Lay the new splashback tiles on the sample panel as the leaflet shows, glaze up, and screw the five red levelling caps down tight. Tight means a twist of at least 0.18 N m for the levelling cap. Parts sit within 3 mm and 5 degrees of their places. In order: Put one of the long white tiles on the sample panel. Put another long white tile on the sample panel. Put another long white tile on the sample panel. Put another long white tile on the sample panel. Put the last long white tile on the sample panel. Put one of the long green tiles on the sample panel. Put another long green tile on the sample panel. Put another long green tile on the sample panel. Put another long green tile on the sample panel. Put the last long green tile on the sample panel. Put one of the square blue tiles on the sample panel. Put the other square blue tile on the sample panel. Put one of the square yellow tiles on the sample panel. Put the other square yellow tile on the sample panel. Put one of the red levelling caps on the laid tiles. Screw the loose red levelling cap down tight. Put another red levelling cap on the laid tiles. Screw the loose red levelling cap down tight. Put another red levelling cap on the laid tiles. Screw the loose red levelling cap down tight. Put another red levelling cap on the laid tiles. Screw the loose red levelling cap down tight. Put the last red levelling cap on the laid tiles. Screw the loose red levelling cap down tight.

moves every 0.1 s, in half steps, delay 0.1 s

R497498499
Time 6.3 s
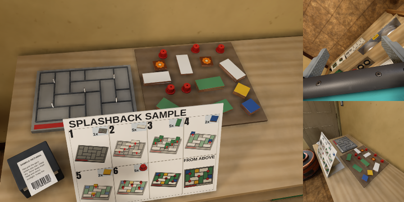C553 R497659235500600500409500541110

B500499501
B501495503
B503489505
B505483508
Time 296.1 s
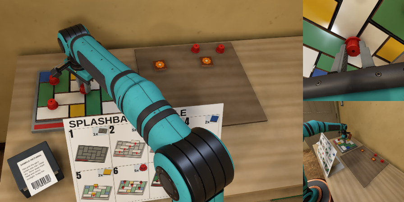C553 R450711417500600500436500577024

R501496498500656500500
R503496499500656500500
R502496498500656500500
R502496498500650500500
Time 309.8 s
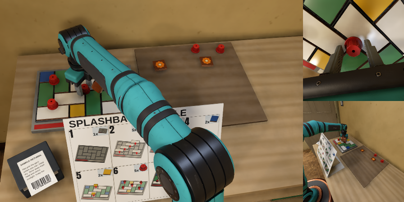C553 R450711417500600500547500588045

hold
R504500498500490500500
R504506498500480500500
R502508499500476500500
R502506499500478500500
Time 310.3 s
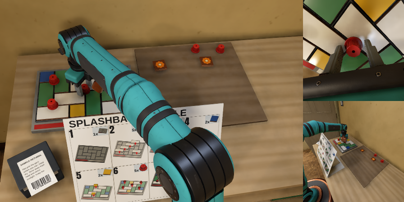C553 R450712417500600500542500591045

hold
R502500499
hold
R502498499500498500484
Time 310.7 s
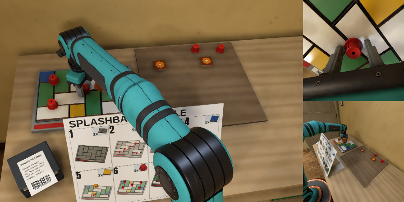C553 R450713417500600500535500594045

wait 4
R502496499500500500490
hold
hold
R502496499501522502500
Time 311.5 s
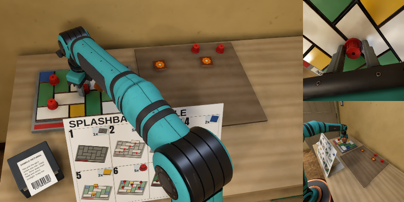C553 R450713417500600500534500594036

R502496499501544502500
R502496499501562502500
R504496498500568500500
R504498498500552500500
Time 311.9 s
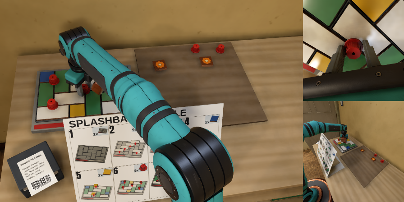C553 R450713417500600500556500583038

hold
hold
R502498499500506500500
hold
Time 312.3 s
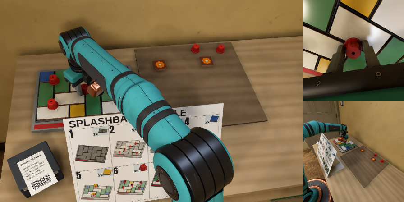C553 R450713417500600500566500575036

hold
hold
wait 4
R501498499500500500514
R501498499500500500509
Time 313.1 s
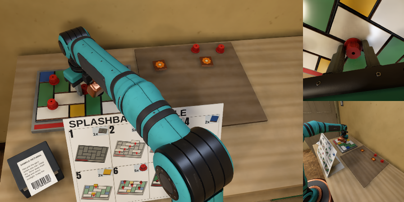C553 R450713417500600500567500574042

hold
hold
R503494500
R503486500
R503476500
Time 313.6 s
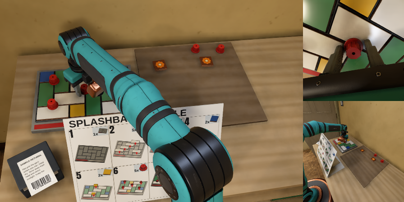C553 R450713417500600500567500574045

R504452499
R508428500500496500491
R535416509499476501500
R568416519499452501500
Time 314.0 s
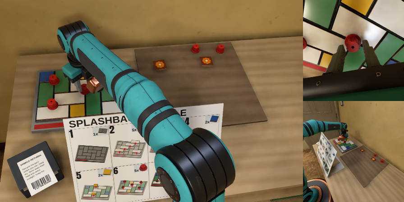C553 R451704417500600500565500576036

R600436531498430501500
R619458536498418501500
R629478540498410501500
R633490541498408501500
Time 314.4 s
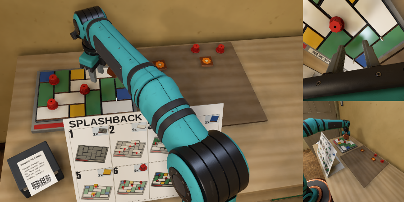C553 R467696422499600499530502595036

R635496541498406501500
R635498540498406498500
R634498541498406498500
R633498542498404498500
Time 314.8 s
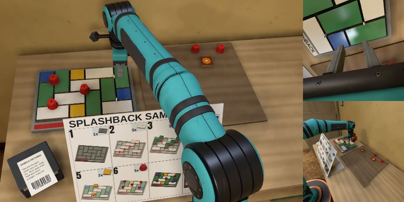C553 R488696429500600497480503598036

R632498545498404498500
R631498548499404497500
R631498551499406497500
R631498553499406497500
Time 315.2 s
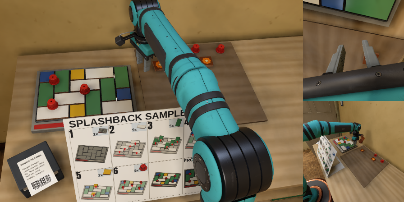C553 R508696436502600496435504576036

R629498555500406497500
R628498557500406497500
R625498559500406497500
R623498562500406496500
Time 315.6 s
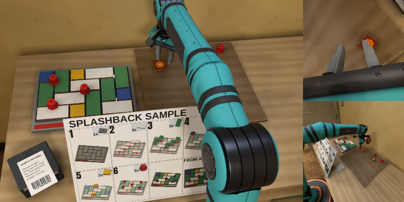C553 R528696445505600498407505535036

R623496565500404496500
R621498568501404496500
R620498570500404496500
R618496571502406496500
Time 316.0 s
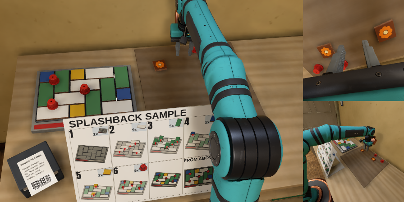C553 R546696456507600501401507485036

R618498575501406496500
R616496575503406497500
R616498575502404496500
R614498574504406498500
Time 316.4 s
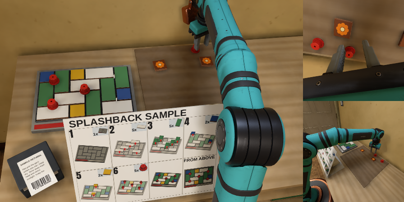C553 R564696468507600505421508439036

R612506574502408497500
R606516569501412499500
R590534559502424499500
R572550545502440499500
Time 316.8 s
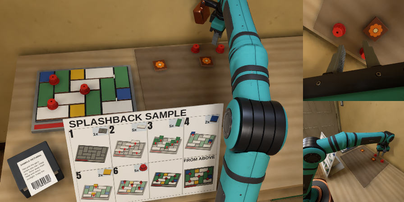C553 R581699479504600508458509410036

R545552530502462499500
R525546514502478499500
R510528505
hold
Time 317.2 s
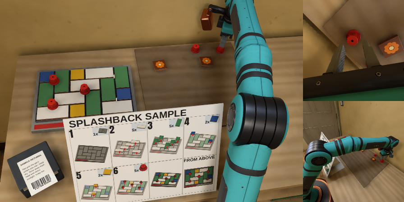C553 R587706483502600509474510404036

hold
hold
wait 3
R497496497
R495496497
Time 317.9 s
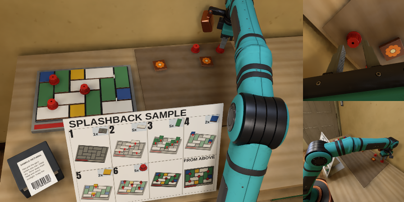C553 R587707483503599510474510404036

hold
hold
hold
R500500500
R501506502
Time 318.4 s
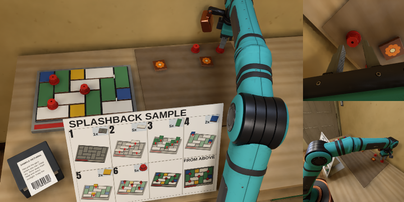C553 R587707483503599510474510404036

R503514503
R503520503
R502526501
R500528500
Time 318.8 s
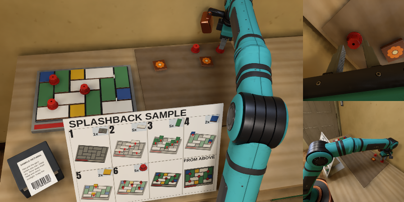C553 R587710484503599510474510404036

R499528498
R499524498
R499518498
R499512498
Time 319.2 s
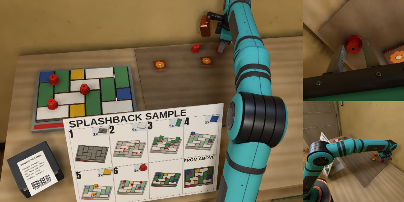C553 R587715484503599510474510404036

hold
hold
hold
R499496498500500500480
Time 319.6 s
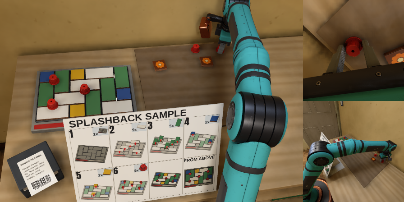C553 R587716484503599510474510404036

hold
hold
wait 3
R498484499
R498468499
